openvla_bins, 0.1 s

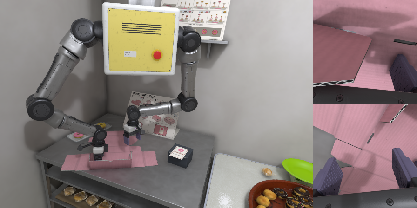R -142 214 1180, -6 94 33, -68 21 -70, 81. L -328 322 1138, -5 94 34, -16 -34 92, 90. Base. Camera 722, 5 -94 -34

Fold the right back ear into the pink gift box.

129 131 141 126 151 137 237 128 128 128 128 128 128 243 128 128 128
